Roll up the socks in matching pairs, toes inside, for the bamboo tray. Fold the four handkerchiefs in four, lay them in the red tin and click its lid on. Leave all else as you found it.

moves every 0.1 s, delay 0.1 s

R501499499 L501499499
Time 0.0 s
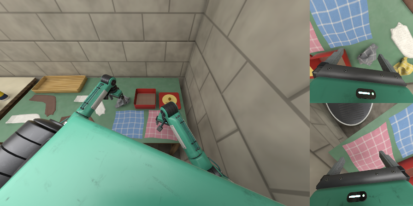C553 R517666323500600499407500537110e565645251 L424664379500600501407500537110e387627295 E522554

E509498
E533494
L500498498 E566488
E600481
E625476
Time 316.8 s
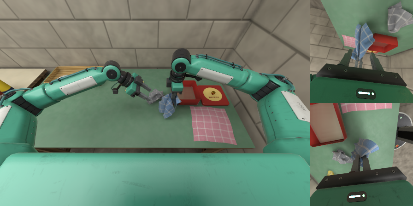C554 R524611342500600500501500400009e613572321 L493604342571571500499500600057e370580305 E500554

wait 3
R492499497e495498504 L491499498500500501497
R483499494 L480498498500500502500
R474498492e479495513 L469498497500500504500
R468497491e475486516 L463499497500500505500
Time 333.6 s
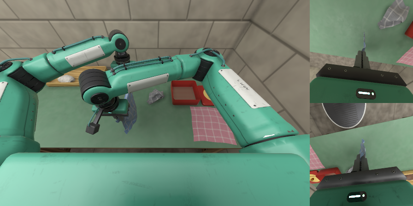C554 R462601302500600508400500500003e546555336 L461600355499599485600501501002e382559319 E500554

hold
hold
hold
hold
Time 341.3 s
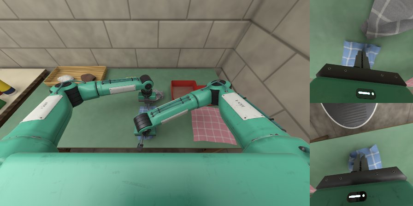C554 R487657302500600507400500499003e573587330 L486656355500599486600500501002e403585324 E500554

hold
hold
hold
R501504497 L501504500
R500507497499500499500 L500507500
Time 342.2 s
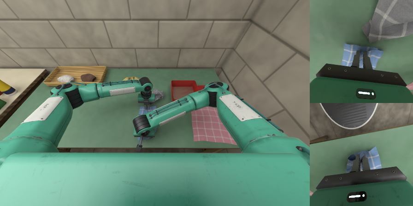C554 R485661301500600507400501499009e571590330 L485660355500599487600500501012e402587323 E500554

R497500499 L497500498
R495500499500500500509 L496500498500500500516
R495500499 L495499499
R495500499500500500509 L495499499500500500509
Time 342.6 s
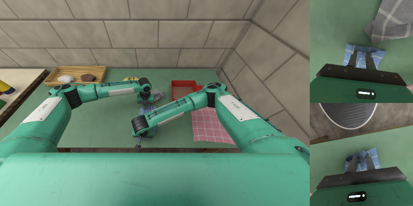C554 R483661301501600506400501499026e569590330 L483660355500599487600500501027e401588323 E500554

R495499499e495497502 L495499499
R495499499500500500509 L495499499500500501509
R496499500 L495499500
R497499499 L496498500500500500500
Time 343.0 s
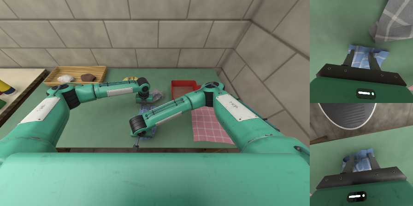C554 R481661301501600506400501499044e567590330 L481660354500599487600500501044e399587322 E500554

R498495499 L498495499
R498490498 L499490499
R499483498 L499483500
R499478498 L498477501e496487503
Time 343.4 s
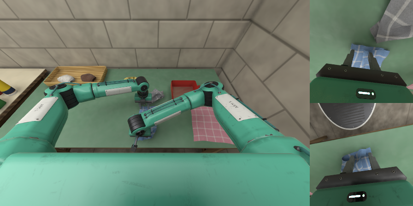C554 R480659301501600506400501499044e566589330 L480658355500599487600500501044e398586322 E500554

R499474498 L498474500
R499474497 L499474500
R499479497 L500479500
R500485498 L500484500
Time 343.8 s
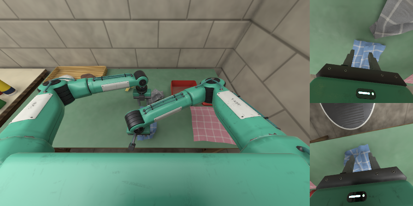C554 R479648300501600506400501499044e565585332 L479647355500599487600500501044e396581323 E500554

R500491499 L500491500
hold
hold
hold
R507504503501500500500 L506504495
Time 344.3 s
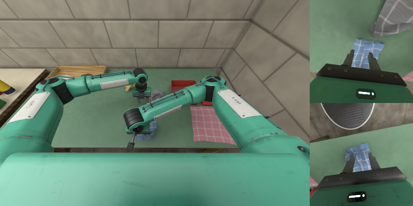C554 R479645300501600506400501499044e564583332 L478644355500599487600500501044e396579323 E500554

R514508507 L511509492501500500500
R520512510501500501500e524498499 L516514490502500500500
R522514511502500501497 L518516489502500500497
R521514510 L516516490
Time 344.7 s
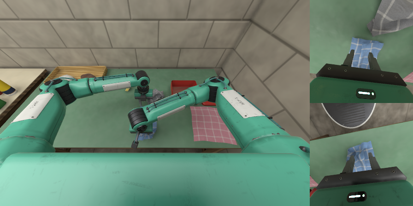C554 R483648302501600507400501499044e570583332 L481647354500599488600500501044e398582324 E500554

R516514507 L513515491501500500500
R510514504 L509513495
R505513502 L505511497
R504512502 L503510498
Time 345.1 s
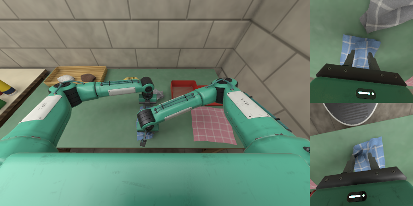C554 R490655307500600508400500499041e577585331 L488655350500599489600500501041e402586324 E500554

R503512501 L502510498
R502510500 L502508499
R501507499 L502506499
R501503499
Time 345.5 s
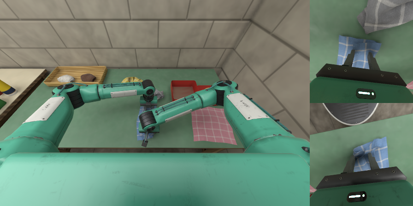C554 R492660307500600508400500499041e579587330 L489659350500599489600500501041e404588324 E500554

hold
R500500500
hold
L500499499
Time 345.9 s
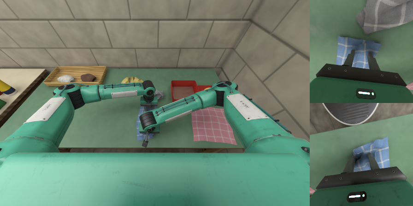C554 R492661308500600508400500499041e579588329 L489660350500599489600500501041e404589323 E500554

L500500499
R500501499 L500501499
R500502499 L500502498
R500502499 L500503498
R501502499 L500503499
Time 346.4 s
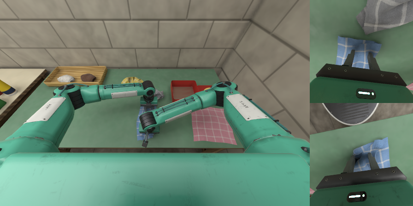C554 R492662308500600509400500499041e579588329 L489660350500599489600500501041e404589323 E500554

L500503499
hold
R500503500 L500503499
R500502500500500500496 L500503499500500500496
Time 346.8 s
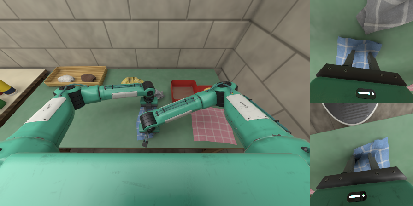C554 R492662308500600509400500499041e579588329 L489661350500599490600500501042e404589324 E500554

hold
R501502499 L500502499500500500497
hold
L501502499
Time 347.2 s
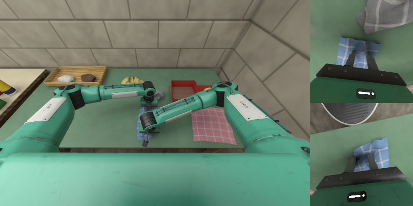C554 R492662308499600509400499499037e580588329 L489661350499599490600501501035e404589324 E500554

R501502499500500499497
R501502499500500499496
hold
R502502499500500500497 L501502499500500499497
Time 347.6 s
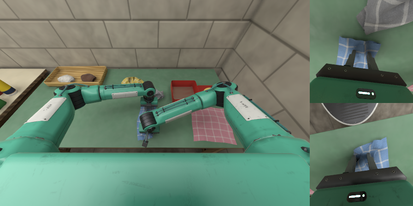C554 R492662308499600509400499499034e579588329 L489661350499599490600501501035e404589324 E500554

hold
hold
R501503500
R501502500500500499496 L500502499499500500495
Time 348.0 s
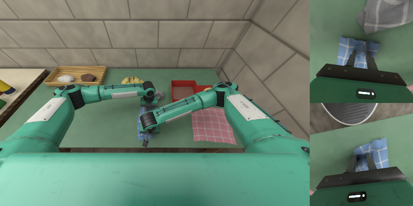C554 R492662308499600509400499499032e580589329 L489661350500600490600500501033e404589324 E500554

hold
R502502499500500499497 L501502499500500500497
R502503499
R501503499501500499496 L501502499500500499497
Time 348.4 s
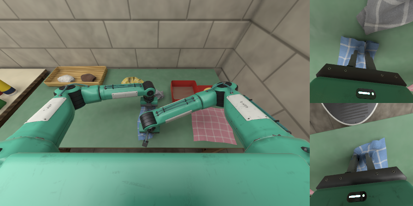C554 R492662308499600509400499499026e580588329 L489661350499599490600501501025e404589324 E500554

R502502499
R502502499
L500503499
R501503499500500500495 L500503499500500500494
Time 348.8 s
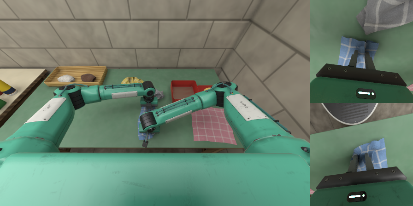C554 R492662308499600509400499499022e579588329 L489661350500599490600500501023e404589324 E500554

hold
R502502499499500499497 L501502499
hold
R502502499500500499496 L501502499500500500495
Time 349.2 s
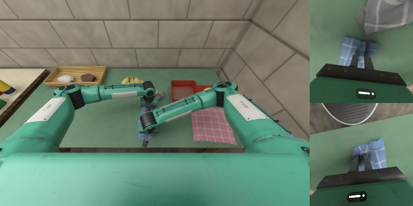C554 R492662308499600509400499499016e579589329 L489661350500599490600500501018e404589324 E500554

hold
R501503499
hold
R501502499500500500493 L500503498500500500493
R502502499500500500493 L500503498500500500493
